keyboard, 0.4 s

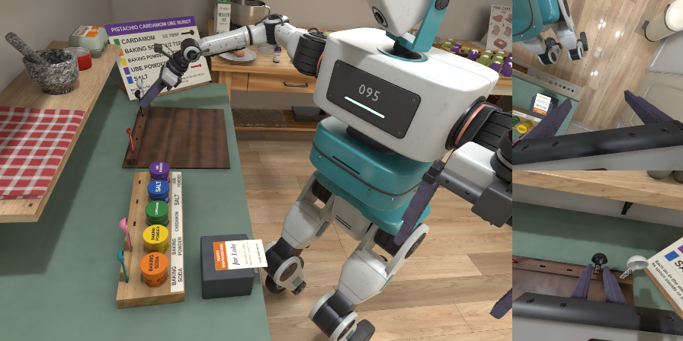R -341 593 1101, -64 76 -9, -14 0 99, 27. L 304 353 273, 0 100 0, 64 0 -76, 128. Base. Camera 684, 7 62 78, 99 -11 0

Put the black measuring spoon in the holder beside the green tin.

R> a12 f14 s1 x11
